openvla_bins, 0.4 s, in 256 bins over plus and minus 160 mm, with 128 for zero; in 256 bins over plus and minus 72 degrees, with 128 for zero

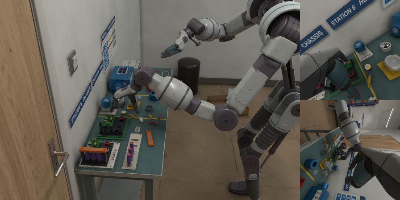R 82 -264 1830, -84 44 31, -10 43 -89, 12, tips 21 35 153, 23 81 154, 9 54 92. L -139 56 1697, 0 85 52, 100 3 -7, 85, tips 22 14 152, 21 -129 153, 9 -54 93. Base. Camera 1807, -1 -85 -52

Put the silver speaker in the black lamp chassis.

128 128 128 128 128 128 25 128 128 128 128 128 128 128 128 128 137 123 131 128 125 127 132 127 113 129 128 139 130 128 128 128 128 128 128
